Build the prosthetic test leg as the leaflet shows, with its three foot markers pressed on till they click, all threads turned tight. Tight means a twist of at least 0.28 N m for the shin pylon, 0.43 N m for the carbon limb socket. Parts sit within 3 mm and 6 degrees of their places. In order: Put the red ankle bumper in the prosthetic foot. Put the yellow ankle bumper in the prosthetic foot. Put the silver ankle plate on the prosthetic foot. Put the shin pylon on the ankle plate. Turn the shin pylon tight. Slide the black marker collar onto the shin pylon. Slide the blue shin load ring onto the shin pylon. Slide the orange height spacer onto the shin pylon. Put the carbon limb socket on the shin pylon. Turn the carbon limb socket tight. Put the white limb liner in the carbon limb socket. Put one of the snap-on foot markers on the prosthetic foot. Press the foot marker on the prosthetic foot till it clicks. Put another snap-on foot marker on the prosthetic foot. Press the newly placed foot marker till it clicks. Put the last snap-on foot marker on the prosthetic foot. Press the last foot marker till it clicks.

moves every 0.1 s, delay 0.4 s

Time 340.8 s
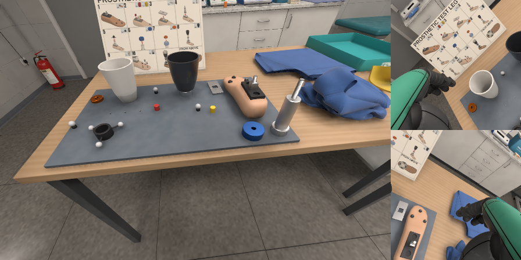C545 R537489333500600500509500600096t515488623i521606624m504606625r487607622l472604602e584489257 L430492323500600500491500400096t515512623i521394624m504394625r487393622l472396602e389503255 E506523

hold
R500496499 L500496499
R500489497501500500500e499494499 L500490497501500500500e502498506
R499482496e499486498 L500482496e503494508
R499475496e497479496 L500476496e504486506
R500472496e494476496 L500472496e506482506
R500473498e494476495 L500473499500500500500e507481505
R500477501e495476495 L500476501e505480502
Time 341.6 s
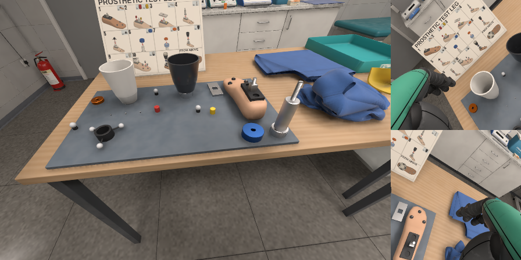C544 R538488333500600501509499600096t515488623i521606624m504606625r487607622l472604602e583490258 L430491324500600501491501400096t515512623i521394624m504394625r487393622l472396602e389505257 E506523

R500478502e495476495 L500478501e504480500
R500479501e496477494 L500479500e503480499
R500478500e496477494 L500479500e504481499
R501479500e496478495 L500479501e505481500
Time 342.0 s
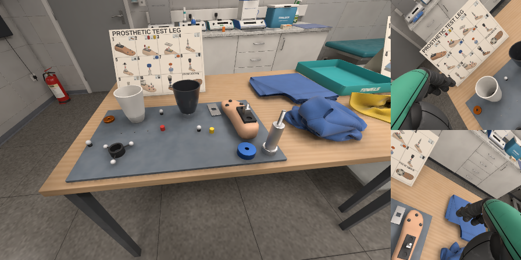C540 R538491339500600501510499600096t515488623i521606624m504606625r487607622l472604602e582495263 L431494330500600502491502400096t515512623i521394624m504394625r487393622l472396602e393513268 E506523

R500479501e496478495 L501479501e505481500
R500481502e496478495 L501480501e505482500
R500480502e495478496 L500480502e506483501
R500483501e496480496 L500483502e506485502
